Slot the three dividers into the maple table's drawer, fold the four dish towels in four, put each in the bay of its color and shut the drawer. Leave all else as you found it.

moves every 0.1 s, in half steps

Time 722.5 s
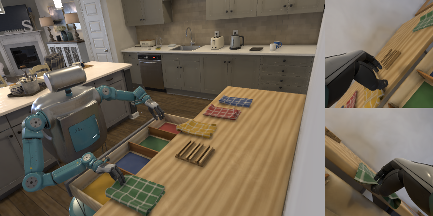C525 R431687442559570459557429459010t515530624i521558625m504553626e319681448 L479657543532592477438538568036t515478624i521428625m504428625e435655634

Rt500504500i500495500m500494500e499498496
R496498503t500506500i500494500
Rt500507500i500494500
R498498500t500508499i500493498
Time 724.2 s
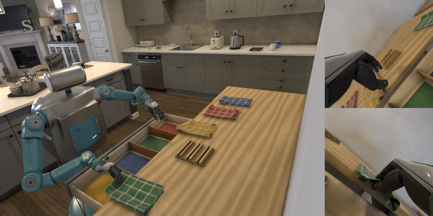C525 R430685442559570459557429459001t515534625i519550625m505550627e319680447 L479657543532592478438538568036t515478624i521428625m504428625e436655634

R504470499503500506500
R504468497505500507500
R505466495506500509500
R505468495506500509500
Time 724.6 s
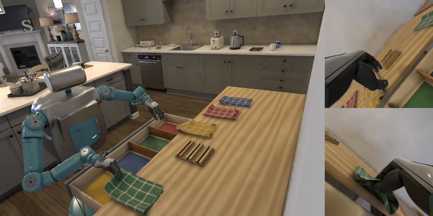C525 R431678442555574461560433457001t515534625i519550625m505550627e323678444 L479657543532592478438538568036t515478624i521428625m504428625e436655634

R507468495508500509500
R507472497508500509500e526478485
R506478499505500507500e520480488
R502486498503500506500
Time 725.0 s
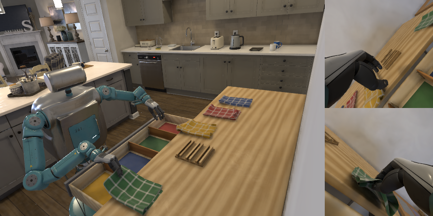C525 R432673441550579465564439454001t515534625i519550625m505550627e328674442 L479657543532592478438538568036t515478624i521428625m504428625e435654634

hold
hold
hold
hold
R502492500500500502500
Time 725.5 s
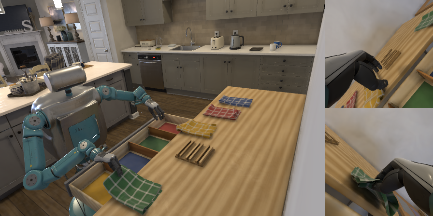C525 R432672441549580466565440454001t515534625i519550625m505550627e328673441 L479657543532592478438538568036t515478624i521428625m504428625e435654634

R504484497503500506500
R509472494506500509500
R513460491510502512500
R513452491511500516500
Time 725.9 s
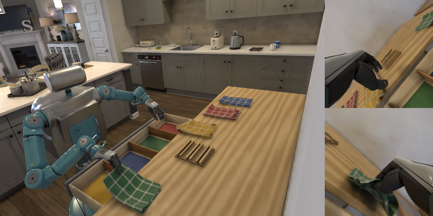C525 R433666440544584469568446451001t515534625i519550625m505550626e334670440 L479657543532592478438538568036t515478624i521428625m504428625e435654634

R513448491512500518500
R513446491512500518500
R513448491514500518500
R513448491514500520500
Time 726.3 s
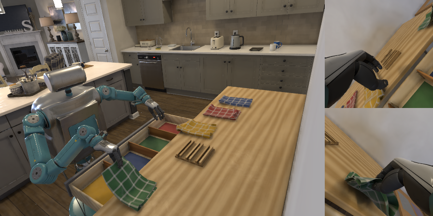C525 R436656438533592477575460447001t515534625i519550625m505549626e344661438 L479657543532592478438538568036t515478624i521428625m504428625e435654634

R511446492514500520500
R509446494514500520500
R509448494514500520500e543438500
R506448497512500518500
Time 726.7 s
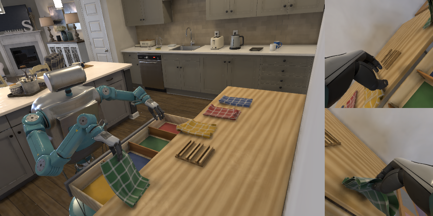C525 R437645437519597487579477443001t515534625i519550625m505549626e355649438 L479657543532592478438538568036t515478624i521428625m504428625e435654634

R500450500511500516500
R494452503511500514500
R491452506509500515500
R487456509509500513500e514450499
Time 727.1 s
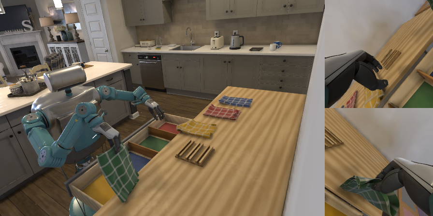C525 R436634438507600495581491442001t515534625i519550625m505549626e361638439 L479657543532592478438538568036t515478624i521428625m504428625e435654634

R482462514506500511500e502452491
R475470517505500507500e493460485
R469476520503500506500e487468484
R466482523503500504500e483476483
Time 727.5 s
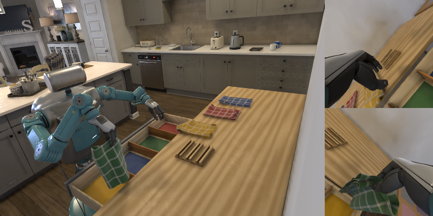C525 R432628441502600499582498442001t515534625i519550625m505549626e360629437 L479657543532592478438538568036t515478624i521428625m504428625e435655634

R462488526e483482483
R461496528502500502500e476484480
R461498528e471478477
R459500528e472478479
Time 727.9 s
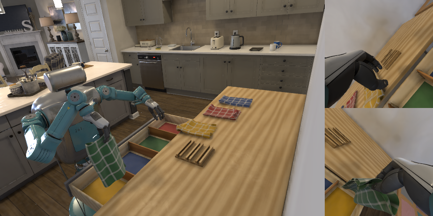C525 R422626448501600500582499442001t515534625i519550625m505549626e355625433 L479657543532592477438538568036t515478624i521428625m504428625e435654634

R462504526e474482483
R473502519e479484488
R482500512e486488492
R491500506e495492497
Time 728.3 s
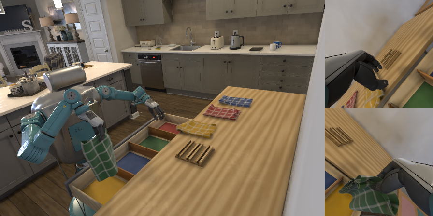C525 R416627452501600500582499442001t515533625i519550625m505549626e350622430 L479657543532592477438538568036t515478624i521428625m504428625e435654634

hold
hold
hold
hold
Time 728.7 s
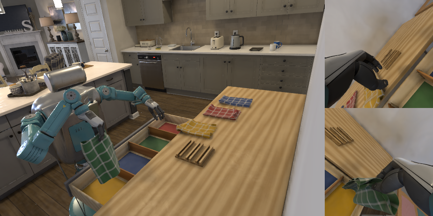C525 R416627452500600500582500442001t515533625i519550625m505549626e350621429 L479657543532592477438538568036t515478624i521428625m504428625e435655634

hold
hold
hold
hold
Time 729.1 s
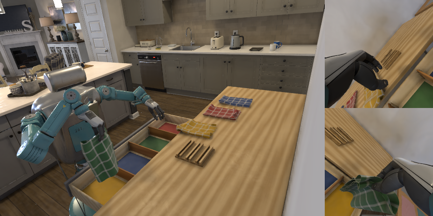C525 R416627452500600500582500442001t515533625i519550625m505549626e350622429 L479657543532592478438538568036t515478624i521428625m504428625e435655634

hold
hold
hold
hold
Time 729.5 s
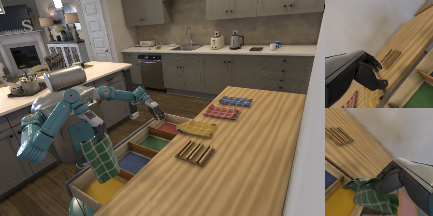C525 R416627452500600500582500442001t515533625i519550625m505549626e350622429 L479657543532592478438538568036t515478624i521428625m504428625e435655634

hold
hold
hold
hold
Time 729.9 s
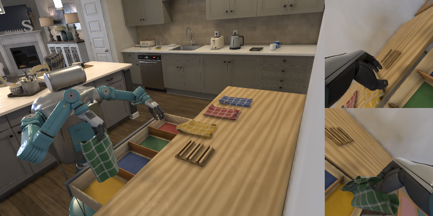C525 R416627452500600500582500442001t515533625i519550625m505549626e350622429 L479657543532592478438538568036t515478624i521428625m504428625e435655634

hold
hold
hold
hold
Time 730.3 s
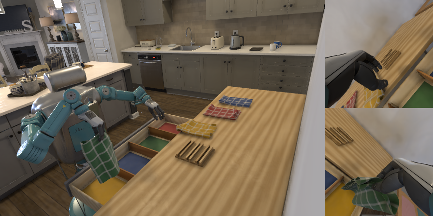C525 R416627452500600500582500442001t515533625i519550625m505549626e350622429 L479657543532592478438538568036t515478624i521428625m504428625e435655634

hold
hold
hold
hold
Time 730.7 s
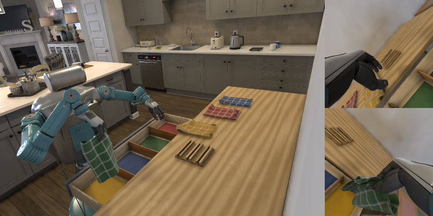C525 R416627452500600500582500442001t515533625i519550625m505549626e350622429 L479657543532592477438538568036t515478624i521428625m504428625e435655634

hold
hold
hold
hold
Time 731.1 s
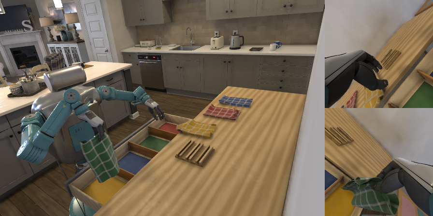C525 R416627452500600500582500442001t515533625i519550625m505549626e350622429 L479657543532592478438538568036t515478624i521428625m504428625e435655634

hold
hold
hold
B500502500
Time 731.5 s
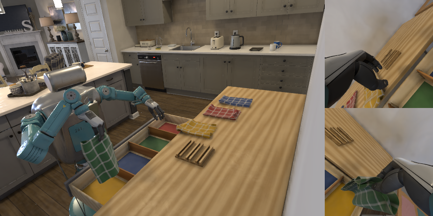C525 R416627452500600500582500442001t515533625i519550625m505549626e350622429 L479657543532592478438538568036t515478624i521428625m504428625e435655634

B499506500
B499513500
B499521500
B498528500
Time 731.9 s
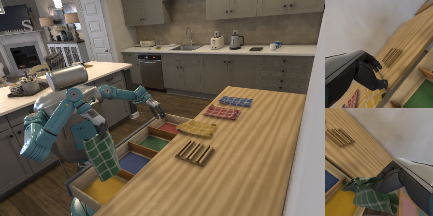C525 R418627457500600500582500442001t515533625i519550625m505549626e353622434 L481657547532592478438538568036t515478624i521428625m504428625e438655639

B497534500
B497540500
B497546500
B497551499
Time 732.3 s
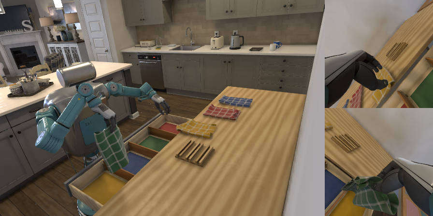C525 R427627472500600500582500442001t515533625i519550625m505549626e362622449 L490657562532592478438538568036t515478624i521428625m504428625e447655654

B496556499
B496560500
B495563500
B495566500
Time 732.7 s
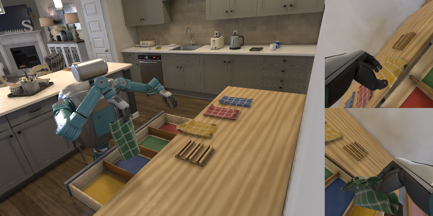C525 R439627491500600500582500442001t515533625i519550625m505549626e375622471 L502657581532592478438538568036t515478624i521428625m504428625e461655676

B495568500
B495570499
B495570499
B495570500
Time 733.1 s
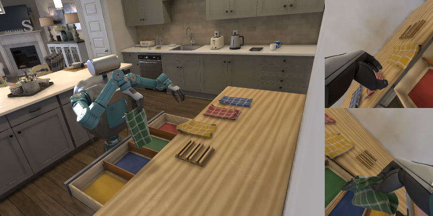C525 R457627521500600500581500442001t515533625i519550625m505549626e391622498 L520657611532592477438538568036t515478624i521428625m504428625e477655702

B495570500
B495569499
B496566499
B496563500
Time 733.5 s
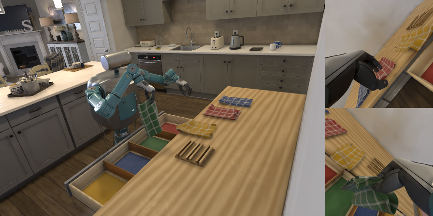C525 R473627547500600500581500442001t515533625i519550625m505549626e407622524 L536657637532592477438538568036t515478624i521428625m504428625e493655728

B496560500
B496557500
B496552500
B496546500
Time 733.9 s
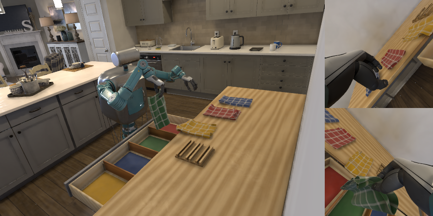C525 R486627569500600500581500442001t515533625i519550625m505549626e420622546 L549657659532592477438538568036t515478624i521428625m504428625e506655750

B497540500
B498535499
B498529499
B498522500
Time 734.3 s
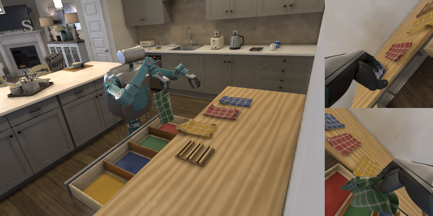C525 R494627582500600500581500442001t515534625i519550625m505549626e428622559 L558657672532592477438538569036t515478624i521428625m504428625e515655764

B499514500
B500507500
hold
hold
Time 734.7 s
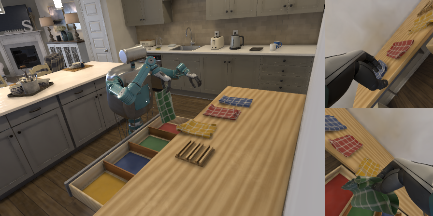C525 R496627585500600500581500442001t515534625i519550625m505549626e430622563 L560657675532592477438538569036t515478624i521428625m504428625e517655767

hold
hold
hold
hold
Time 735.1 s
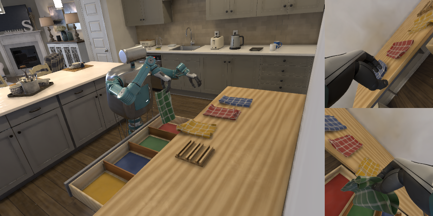C525 R496627585500600500581500442001t515534625i519550625m505549626e430622562 L559657675532592477438538569036t515478624i521428625m504428625e517655767

hold
hold
hold
hold
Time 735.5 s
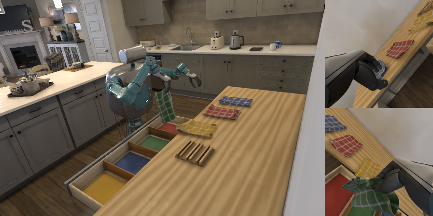C525 R496627585500600500581500442001t515534625i519550625m505549626e430622563 L559657675532592477438538569036t515478624i521428625m504428625e517655767

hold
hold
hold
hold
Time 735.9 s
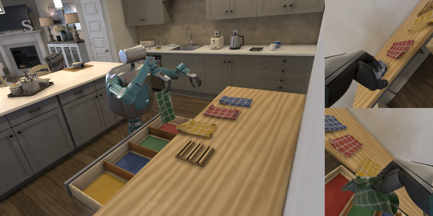C525 R496627585500600500581500442001t515534625i519550625m505549626e430622563 L559657675532592477438538569036t515478624i521428625m504428625e517655767

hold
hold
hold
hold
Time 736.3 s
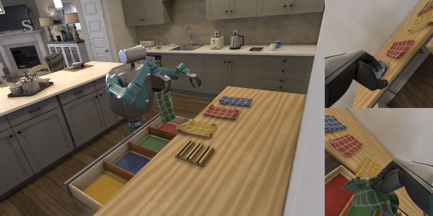C525 R496627585500600500581500442001t515534625i519550625m505549626e430622563 L559657675532592477438538569036t515478624i521428625m504428625e517655767

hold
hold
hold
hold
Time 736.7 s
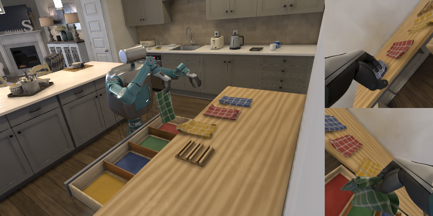C525 R496627585500600500581500442001t515534625i519550625m505549626e430622563 L559657675532592477438538569036t515478624i521428625m504428625e517655767

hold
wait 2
R498500500
R491500498
R480500494502500502500e480490490
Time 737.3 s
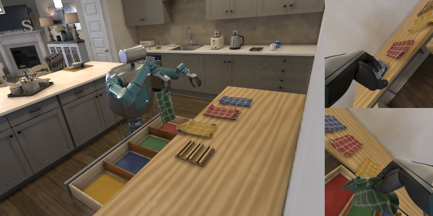C525 R496627585500600500581500442001t515534625i519550625m505549626e429622562 L559657675532592477438538569036t515478624i521428625m504428625e517655767

R464502491503500506500e459480479
R448502485503500507500e444472474
R440504483505500507500e432470472
R436502484505500507500e428472475
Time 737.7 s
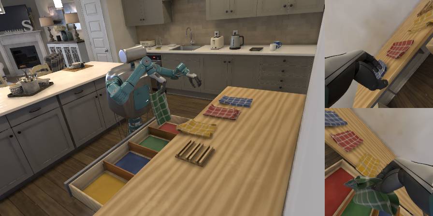C525 R485628583496600503581505442001t515533625i519550625m505549626e418617557 L559657675532592477438538569036t515478624i521428625m504428625e517655767

R436502484506500509500e427472479
R436502484506500509500e424472484
R435504482506500509500e420472489
R433504482506500509500e419474493
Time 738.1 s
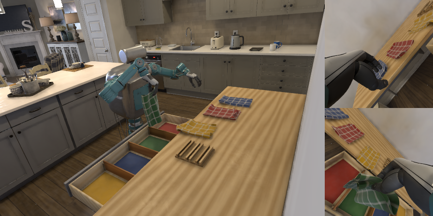C525 R471628579490599506581512442001t515533625i519550625m505549626e402611554 L559657675532592477438538568036t515478624i521428625m504428625e517654767

R435504482506500509500e424488494
R436502484505498507500e435500498
R437504488508498509500e443504501
R437504492508500511500
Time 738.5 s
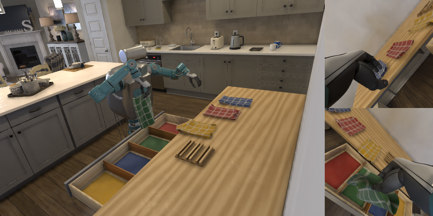C525 R457629576485598511580519443001t515533625i519550625m505549626e387610554 L559657675532592477438538569036t515478624i521428625m504428625e517655767

R440506497506500511500
R442508503506500511500
R441510509509500513500
R442510515509500513500
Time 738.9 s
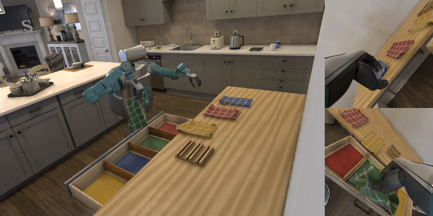C525 R444631577477596516579528445001t515533625i519550625m505549626e377611555 L559657675532592477438538569036t515478624i521428625m504428625e517655767

R447512522509500513500
R454512527509500513500
R466510523506500511500
R478506514505500507500
